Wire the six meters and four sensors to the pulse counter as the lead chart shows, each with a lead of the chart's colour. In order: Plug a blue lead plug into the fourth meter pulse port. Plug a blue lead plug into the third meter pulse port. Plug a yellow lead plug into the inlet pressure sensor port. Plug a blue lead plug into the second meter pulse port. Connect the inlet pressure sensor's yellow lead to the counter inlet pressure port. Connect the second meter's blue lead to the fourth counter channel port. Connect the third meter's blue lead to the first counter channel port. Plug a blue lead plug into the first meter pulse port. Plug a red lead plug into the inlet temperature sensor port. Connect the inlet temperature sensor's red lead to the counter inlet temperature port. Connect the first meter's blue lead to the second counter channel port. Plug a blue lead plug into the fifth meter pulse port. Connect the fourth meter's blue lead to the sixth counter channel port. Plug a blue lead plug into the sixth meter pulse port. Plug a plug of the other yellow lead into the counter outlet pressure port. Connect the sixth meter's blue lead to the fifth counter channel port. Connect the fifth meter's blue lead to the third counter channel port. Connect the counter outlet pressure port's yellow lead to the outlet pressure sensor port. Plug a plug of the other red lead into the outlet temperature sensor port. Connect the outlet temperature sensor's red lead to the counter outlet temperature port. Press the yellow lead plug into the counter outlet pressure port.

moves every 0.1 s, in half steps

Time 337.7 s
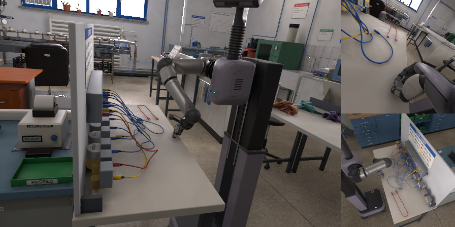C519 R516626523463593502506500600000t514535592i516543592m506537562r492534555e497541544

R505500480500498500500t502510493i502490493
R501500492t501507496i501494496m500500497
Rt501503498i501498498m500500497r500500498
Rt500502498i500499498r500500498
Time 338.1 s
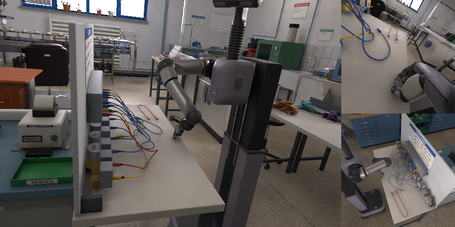C519 R516626521463593502505500600000t514535591i516543592m506537558r492534552e498542542

Ri501499498r500501498
R500498500r500501499
R500490500t500500499i500501500m500500501r500500501
R500476500t500492501i499508501m500500503r500499503
R493458509500506502500t500487501i499513500m500500505r500499504
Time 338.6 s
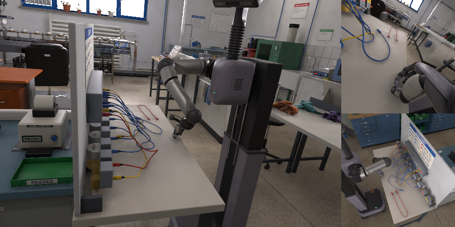C519 R516624521463593502505500600000t514533590i516545592m506537558r492534552e498541542

R483444521500512504500t500487500i498513500r500500504
R463450545501522508500i499508500
R443466568503530512500t500497499i499503500
R426484585503534514500
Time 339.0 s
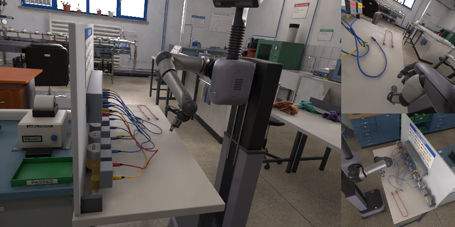C519 R510616528460591506516500599014t514521590i515558592m506537562r492534555e495534551

R418492594505536514500e477480594
R417494598505536512500i500499500
R417494598505536512500t500501500
R417494598505532512500
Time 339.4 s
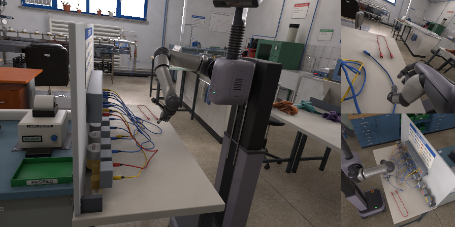C519 R495615545456588518538500593013t514522590i514557592m506537562r492534556e492530568

R417494596505528510500
R417494596505518508500
R418494594
R433500579
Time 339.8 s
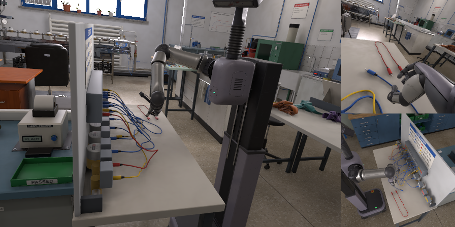C519 R480614563455585526550500587012t514522590i514557592m506537562r492534556e492527582

R452508558
R474514532
R489516513
R498514502
